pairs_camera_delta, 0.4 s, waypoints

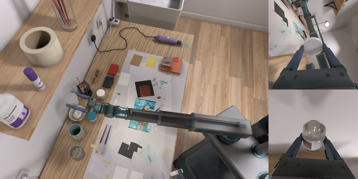R -356 54 1110, -89 -32 -32, -14 87 -48, 66. L 220 434 1023, -26 -85 46, 26 -52 -81, 66. Camera 1252, 1 -48 -88

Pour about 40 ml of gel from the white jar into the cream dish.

R: position x=+0 y=-3 z=-4 rotation rx=+0.1 ry=-1.1 rz=+0.6 grip=-10 | L: position x=+0 y=+0 z=+0 grip=-10
